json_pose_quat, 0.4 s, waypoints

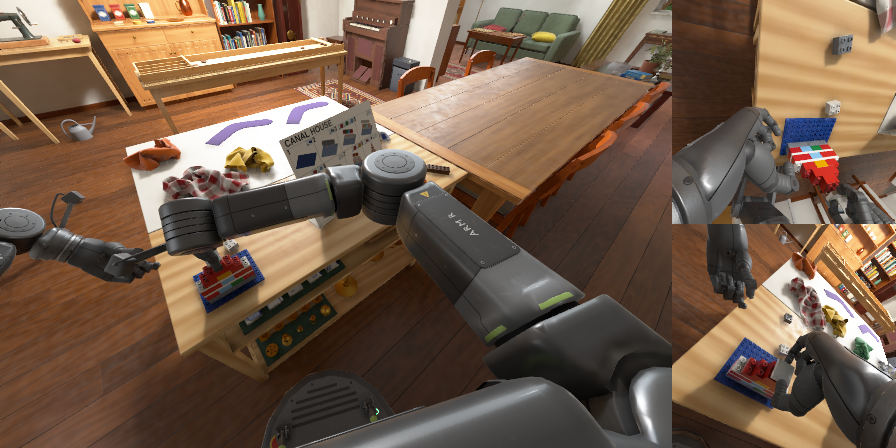R 429 186 143, -2 -1 -100, 91 41 -2, 15, tips 17 26 107, 17 67 108, 6 45 64, -10 41 58, -22 41 53. L 475 334 112, -25 -94 -25, -23 -20 95, 28, tips 16 -17 107, 16 -76 108, 6 -43 74, -10 -40 66, -21 -39 60. Base. Head -13 46. Camera 95 -15 587, 64 -16 -75, -23 -97 1
{"right": {"position": [0.429, 0.186, 0.143], "rotation": [0.004, -0.544, -0.839, 0.011], "gripper": 0.015, "thumb": [0.017, 0.026, 0.107], "index": [0.017, 0.067, 0.108], "middle": [0.006, 0.045, 0.064], "ring": [-0.010, 0.041, 0.058], "little": [-0.022, 0.041, 0.053]}, "left": {"position": [0.475, 0.334, 0.112], "rotation": [0.611, 0.773, -0.170, -0.027], "gripper": 0.028, "thumb": [0.016, -0.017, 0.107], "index": [0.016, -0.076, 0.108], "middle": [0.006, -0.043, 0.074], "ring": [-0.010, -0.040, 0.066], "little": [-0.021, -0.039, 0.060]}, "base": [0.000, 0.000, 0.000], "head": [-0.234, 0.803]}

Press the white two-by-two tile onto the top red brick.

{"right": {"position": [0.427, 0.186, 0.139], "rotation": [0.036, -0.558, -0.826, 0.066], "gripper": 0.001, "thumb": [0.017, 0.028, 0.105], "index": [0.017, 0.063, 0.107], "ring": [-0.011, 0.042, 0.057], "little": [-0.021, 0.040, 0.053]}, "left": {"position": [0.476, 0.335, 0.111], "thumb": [0.015, -0.017, 0.107], "little": [-0.021, -0.040, 0.059]}}
